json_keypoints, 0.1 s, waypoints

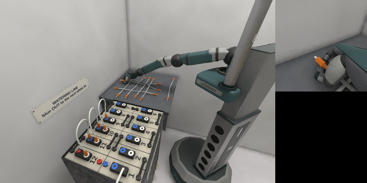R 711 523 840, 6 67 -74, 100 -10 0, 0, tips 18 37 103, 20 48 103, 6 44 70. Base. Camera -408 858 1479, 77 -35 -54, -42 -91 -1
{"arm": {"points": [703.4, 442.6, 929.2, 701.1, 523.8, 840.2, 721.0, 521.9, 840.2], "thumb": [17.9, 37.4, 102.9], "index": [20.3, 48.3, 103.5], "middle": [6.2, 43.5, 70.0]}, "base": [0.0, 0.0, 0.000]}

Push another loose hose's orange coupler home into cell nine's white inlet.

{"arm": {"points": [703.3, 442.3, 933.0, 701.0, 523.3, 844.0, 720.9, 521.4, 844.0], "thumb": [19.0, 45.9, 99.5], "index": [21.5, 39.0, 98.9], "middle": [6.2, 43.3, 68.7]}}
